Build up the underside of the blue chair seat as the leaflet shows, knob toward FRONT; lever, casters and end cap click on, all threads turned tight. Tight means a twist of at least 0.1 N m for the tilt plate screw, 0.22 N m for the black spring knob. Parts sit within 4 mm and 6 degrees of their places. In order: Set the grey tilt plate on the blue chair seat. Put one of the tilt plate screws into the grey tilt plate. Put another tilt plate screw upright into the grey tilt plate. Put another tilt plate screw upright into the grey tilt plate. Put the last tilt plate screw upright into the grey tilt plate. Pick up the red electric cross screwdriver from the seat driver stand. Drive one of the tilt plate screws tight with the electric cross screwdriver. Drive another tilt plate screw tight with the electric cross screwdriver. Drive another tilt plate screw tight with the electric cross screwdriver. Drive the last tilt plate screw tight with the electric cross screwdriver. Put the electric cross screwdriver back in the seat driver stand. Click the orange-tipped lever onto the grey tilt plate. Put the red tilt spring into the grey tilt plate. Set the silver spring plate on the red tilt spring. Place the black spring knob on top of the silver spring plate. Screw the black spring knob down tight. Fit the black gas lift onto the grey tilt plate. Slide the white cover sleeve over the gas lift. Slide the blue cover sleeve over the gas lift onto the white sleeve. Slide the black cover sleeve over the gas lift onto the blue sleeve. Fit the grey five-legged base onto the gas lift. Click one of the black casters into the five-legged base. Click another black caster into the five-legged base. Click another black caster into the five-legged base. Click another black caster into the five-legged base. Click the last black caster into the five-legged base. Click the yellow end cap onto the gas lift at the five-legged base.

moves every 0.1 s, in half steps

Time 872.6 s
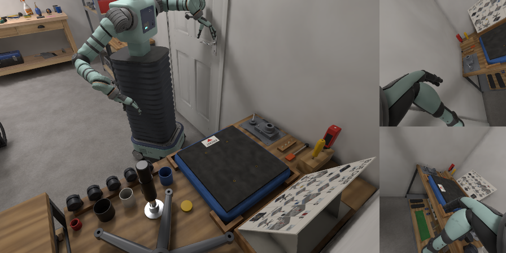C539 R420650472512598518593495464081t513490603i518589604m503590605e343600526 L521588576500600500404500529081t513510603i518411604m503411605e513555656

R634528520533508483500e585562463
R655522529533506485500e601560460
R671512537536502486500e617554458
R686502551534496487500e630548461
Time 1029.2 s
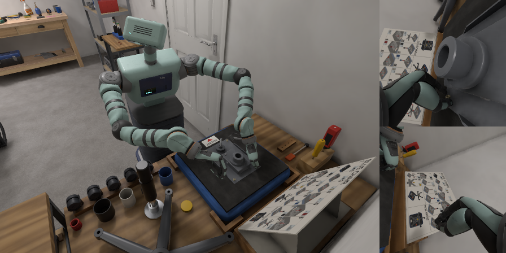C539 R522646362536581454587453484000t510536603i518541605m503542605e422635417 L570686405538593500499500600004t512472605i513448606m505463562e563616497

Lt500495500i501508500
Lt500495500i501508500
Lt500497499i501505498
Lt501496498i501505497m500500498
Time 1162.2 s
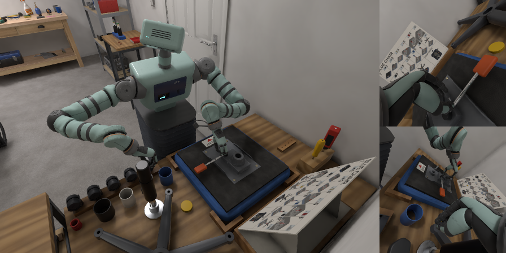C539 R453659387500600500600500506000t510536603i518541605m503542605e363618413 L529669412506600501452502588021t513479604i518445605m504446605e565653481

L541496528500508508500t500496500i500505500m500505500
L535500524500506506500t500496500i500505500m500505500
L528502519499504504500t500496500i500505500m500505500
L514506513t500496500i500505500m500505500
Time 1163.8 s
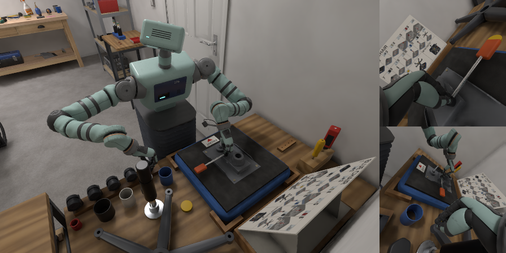C539 R453659387500600500600500506000t510536603i518541605m503542605e363618413 L537674417500600500457500590000t512467605i518460605m504459605e571657492

L499506504
L501508502t501496499
L501510502t502491497i499504499m500502499
L501514502t502486495i499507497m500504498
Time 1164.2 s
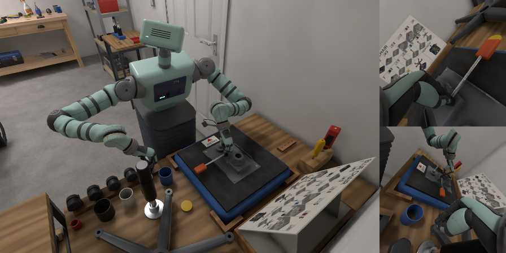C539 R453659388500600500600500506000t510536603i518541605m503542605e363618412 L536675418500600500457500590000t511466604i518460605m503459605e571657493

L502516501t503485494i499509496
L502518501500500500500t503484494m501504498
hold
L504518499t503485494
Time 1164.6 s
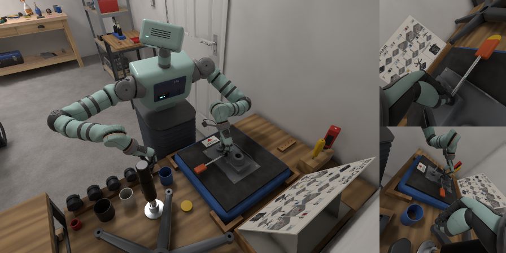C539 R453659388500600500600500506000t510536603i518541605m503542605e363619412 L536675418500600500457500590000t511465604i518460605m504460605e571658493

hold
hold
R502480499t499499500i499500500m500501500 L502510499
R502460499t499488502i501511502m499512501 L502502499
R502444499t499476501i501523501m499523501 L502488501
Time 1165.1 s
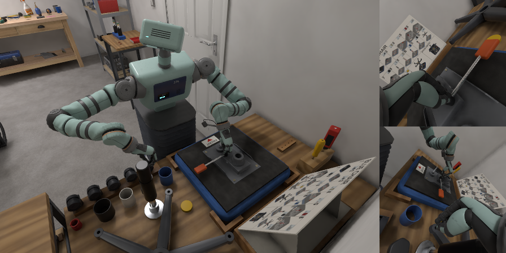C539 R453656388500600500600500506000t510535603i518542605m503543605e363617412 L536675418500600500457500590000t511465604i518461605m504460605e571658493

R501438502t500475501i500523500m501523500 L502472501
R499446504t501483500i499518499m501516499 L503454505498498501500
R498462507t502492500 L509446512497498503500
R499480504 L524460520490498515500
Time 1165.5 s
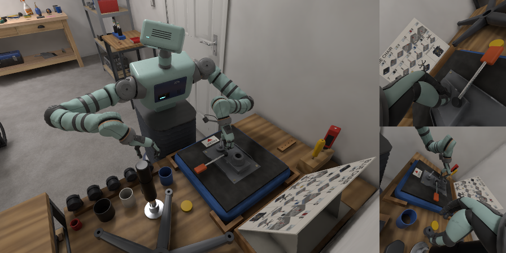C539 R453645387500600500600500506045t510510604i518567606m503568605e364611412 L537668418499600500457500590000t512464604i518460605m504460605e573653491

L541480528484496527500
Rt501500500 L551492534482496532500
L551494534482496532500t502489496i498507497m500503498
L549494535481494530500t501498499i499501500m499500500e503534588
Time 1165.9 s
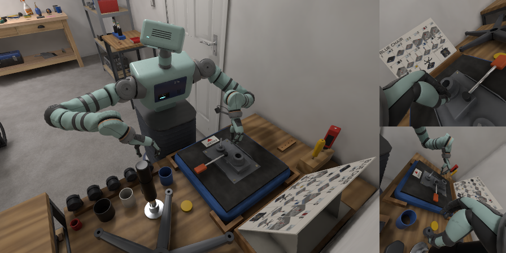C539 R453644387500600500600500506048t511508604i518569606m503569605e364611412 L547664424477596486454502589000t512464604i518460605m504460605e578658509

Rt501501500 L549494535481494530500t501499499i500501500e492536587
L551496534481496530500m499500500e489532582
L551496534481496530500i500502499e483530577
Rt501500500 L549498535482494532500e477530568
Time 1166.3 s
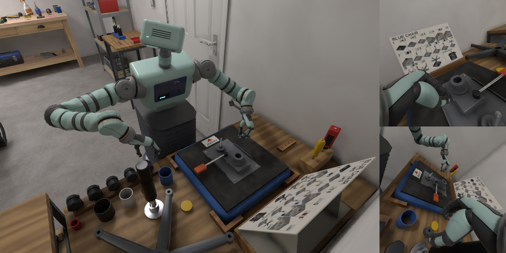C539 R453644387500600500600500506048t512509604i518569606m503569605e364611412 L557663432456585471450504586000t511466604i518460605m503459605e576664528

L548496533482494532500e473528561
L548496533482494532500e472528551
L549496535479494530500t501497499i501499500
L549498535481496530500
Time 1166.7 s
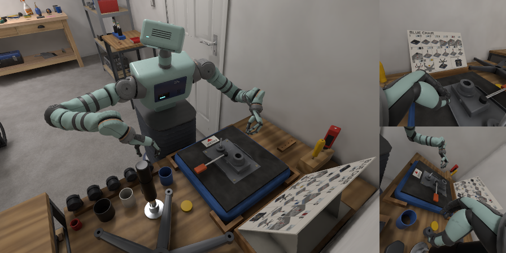C539 R453644387500600500600500506048t513509604i518569606m503569605e364611412 L568662439439567457445504583000t511467604i518461604m503459605e570670541

L546498533481496530500
L546498533482494532500
L546498533482496532500e472522512
L546496531481496530500e474522503
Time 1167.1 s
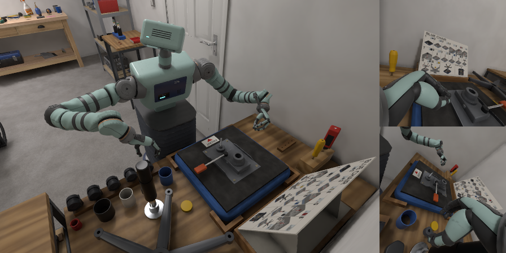C539 R453644388500600500600500506048t513509604i518569606m503569605e364611412 L578661446427543446442503581000t511467604i518461604m503459605e564674547

L546498531481494530500
L546498531482496532500
L543498530481496530500
L532498525485496523500
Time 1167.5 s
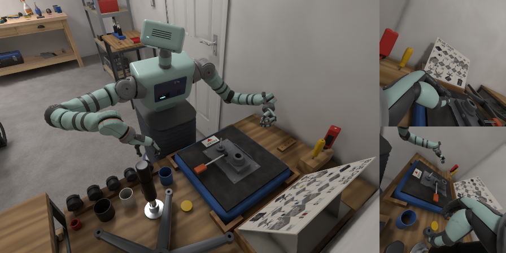C539 R453644388500600500600500506048t513509604i518569606m503569605e364611412 L589660452422517439438501579000t511467604i518461604m503459605e560677547

L521496517492498515500
L510496508496498507500
hold
hold
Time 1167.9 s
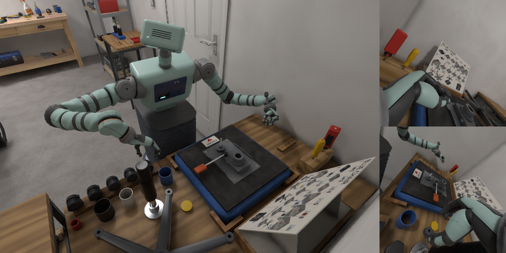C539 R453644387500600500600500506048t513509604i518569606m503569605e364611412 L592659454422509437437500578000t511467604i518461604m503459605e559678547

hold
L499498502
L496498501
hold
L498498501
hold
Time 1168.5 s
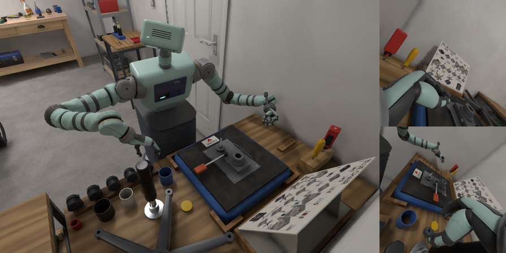C539 R453644387500600500600500506048t513509604i518569606m503569605e364611412 L591660454422509437437499578000t511467604i519461605m503459605e559678547

hold
Lt500498499 B500499500
B501492500
B503482501
Li500498500 B503479501
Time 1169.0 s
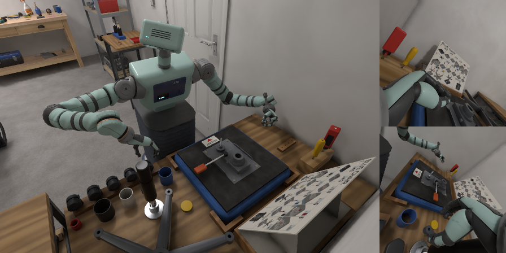C539 R451643386499600500600501506048t513509604i518569606m503569605e361611409 L589660453422508437437499578000t511467604i518461605m503459605e556678545

B502486501
Lt501497499
hold
hold
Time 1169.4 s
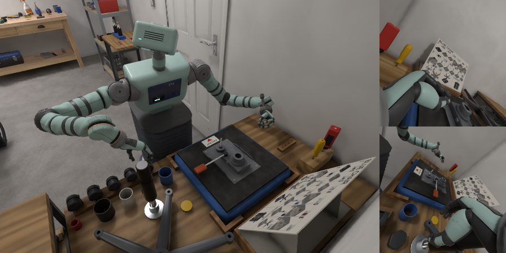C539 R447644382500600500600500506048t513509604i518569606m503569605e358611407 L585659449423509437437500578000t511467604i518461605m503459605e553678543

hold
hold
hold
hold
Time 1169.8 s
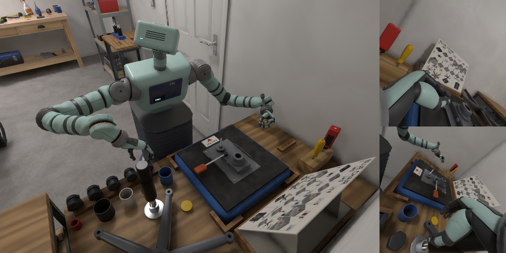C539 R447644383500600500600500506048t513509604i518569606m503569605e358612407 L585660450423509437437499578000t511467604i518461605m503459605e553678543

hold
hold
R484512500497508503500 L503498505
R466528497492516508500 L508498508
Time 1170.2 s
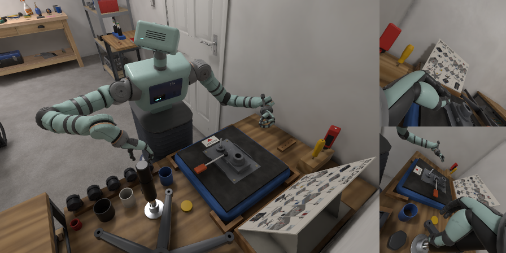C539 R446645383499600499600501504048t513509604i518569606m503569605e357610408 L586660450423509437437499578000t511467604i518461605m503459605e553678543

R450538491489522511500
R441544483487526512500
R437548474487530512500
R436546463489530511500
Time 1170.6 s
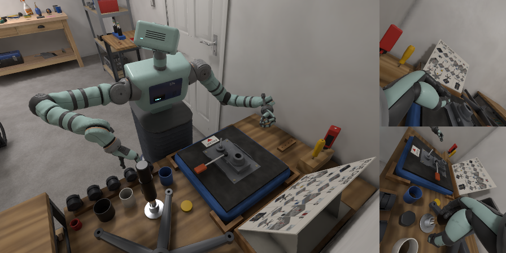C539 R434656378489599491598509484048t513509604i518569606m503569605e351600417 L587660451423509437437500578000t511467603i518460605m503459605e553678543

R437544457488530509500
R436542453488532508500
R437540451488532508500
R440540448487534506500
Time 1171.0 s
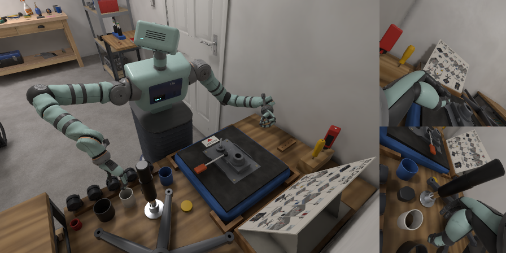C539 R422665368482597487592512463048t513509604i518569606m503569605e351593420 L587660451423509437437499578000t511467603i518460605m503459605e553678543

R445542449489534505500
R445540449488534503500
R448538452488534503500
R451534455490534503500
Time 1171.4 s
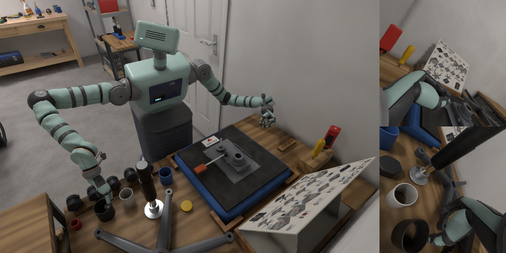C539 R409674356475596485579511440048t513509604i518569606m503569605e350600419 L587660451423509437437499578000t511467603i518460605m503459605e553678543

R452534459490534503500 Li500499500
R453532463490534501500
R456528468492536500500
R458526476494536500500
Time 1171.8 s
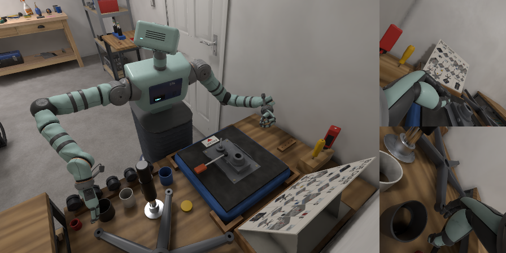C539 R397683346470594486558507419048t513509604i518569606m503569605e349608418 L587660451423509437437499578000t511467603i518461605m503459605e553678543

R460522482492536500500
R461516486492536500500
R461510492494534500500
R460506498496534501500
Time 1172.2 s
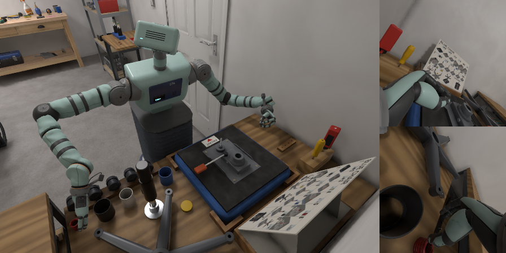C539 R390687343467594490537503407048t513509604i518569606m503569605e348613418 L587660451423509437437499578000t511467603i518461605m503459605e553678543

R462502506496534501500
R465498509496534499500
R473496507498526499500
R481496507500516500500
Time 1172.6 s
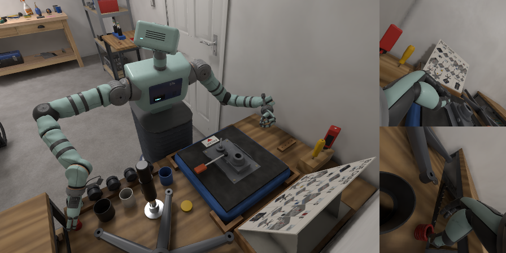C539 R381688344466594496510500401048t513509604i518569606m503569605e348613418 L587660451423509437437500578000t511467603i518461605m503459605e553678543

R491496505500508500500
hold
hold
hold
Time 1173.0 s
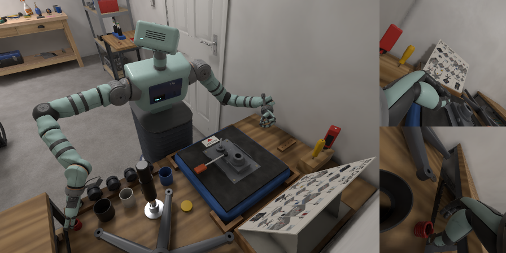C539 R380688344466594498507500400048t513509604i518569606m503569605e348613418 L587660451423509437437499578000t511467603i518461605m503459605e553678543

R488524503
R480548503
R484544502
R492530502 Lt501498499
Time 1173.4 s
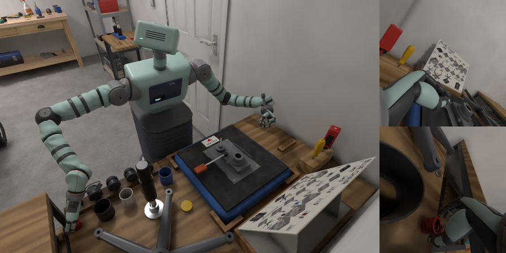C539 R377697344466594498507500400048t513509604i518569606m503569605e347618419 L587660451423509437437499578000t511467603i518460605m503459605e553678543

R499514502499500502500
hold
R501496502500500500500
hold
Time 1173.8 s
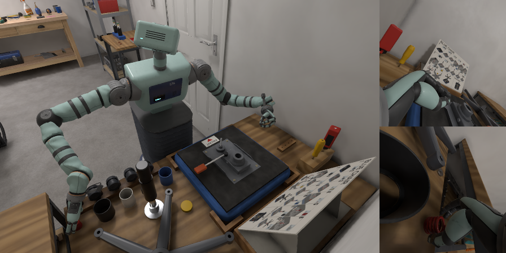C539 R377698345465594498507500400048t513509604i518569606m503569605e347621419 L587660451423509437437500578000t511467603i518461605m503459605e553678543

hold
Rt500503500i500498500m500497500
Rt500505500i500496500m500495500
Rt500505500i500495500
Rt500505500i500495500m500495500
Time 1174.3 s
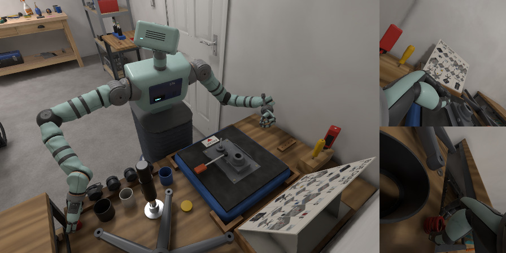C539 R377698344466594498507500400040t513513604i517566606m503565605e347621419 L587660451423509437437500578000t511467603i518460605m503459605e553678543

Rt500504500i500494500m500495500
Rt500504500i500494500m500495500
Rt500504500i500494500m500495500
Rt500499500i500499500m500495500
Rt500503499i500497499m500500499
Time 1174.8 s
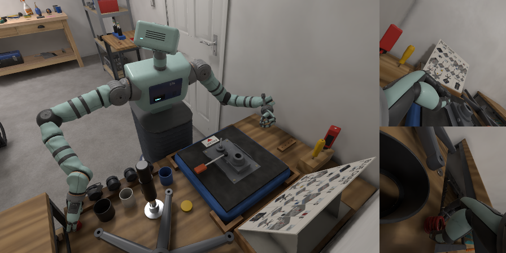C539 R377698344465594498507500400032t513515605i518560606m503559606e347621419 L587660451423509437437500578000t511467603i518460605m503459605e553678543

Rt500508498i500495498m501500499
Rt501513498i500493498m501499499 Lt501497500
Rm500497499
hold
Ri500492498m500496499 Lt501497499
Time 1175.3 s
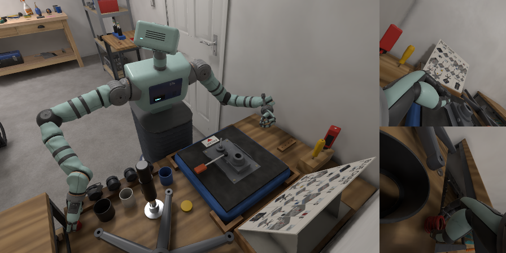C539 R377698344466594498507500400030t513517604i518559605m503560605e347621419 L587660451423509437437500578000t511467604i518460605m503459605e553678543

hold
hold
hold
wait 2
R501494504
